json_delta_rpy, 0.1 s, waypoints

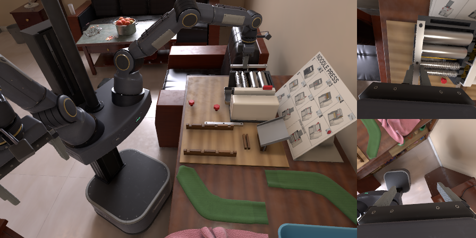R 363 -405 394, 0 0 -100, 0 -100 0, 110. L 500 562 175, 0 0 -100, 43 -90 0, 15. Base. Camera 766 -461 786, -41 59 -69, 85 52 -6

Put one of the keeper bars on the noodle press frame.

{"right": {"position": {"x": 0.1, "y": -0.9, "z": -0.3}, "rotation": {"roll": 0.0, "pitch": -0.1, "yaw": 0.0}}, "left": {"position": {"x": 0.3, "y": -0.4, "z": -8.7}, "rotation": {"roll": 0.0, "pitch": 0.2, "yaw": 0.7}, "grip": 0.06}, "base": {"forward": 0.0, "left": -0.4, "turn_left": -0.1}}
